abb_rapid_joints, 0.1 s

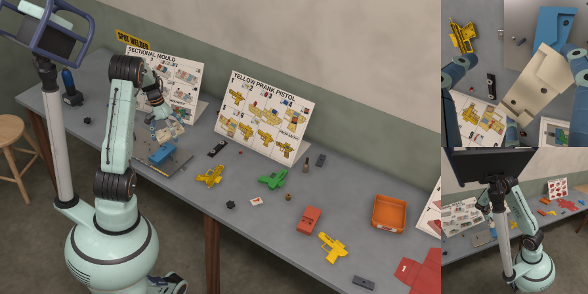R joints -28 22 107 -27 56 -16, 400 135 140, 1 -35 -94, 46 83 -31, 126, tips 0 -62 149, 67 33 148, -69 33 148. Torso joints 254. Base. Camera -671 -901 1444, 59 43 -68, 58 -81 0
MoveAbsJ [-28.3,22.2,107.0,-27.2,56.1,-16.3], vmax, fine, tool0;
g_MoveTo 125.8;
Set_thumb [0.0,-61.7,148.7];
Set_index [67.5,32.6,148.3];
Set_middle [-68.5,33.0,147.7];
Set_torso [253.8];
Set_base [0.0,0.0,0.0];

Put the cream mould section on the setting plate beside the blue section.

MoveAbsJ [-34.6,26.4,105.2,-29.6,60.8,-27.2], vmax, fine, tool0;
g_MoveTo 110.9;
Set_index [52.1,30.2,151.5];
Set_middle [-52.3,29.9,151.4];
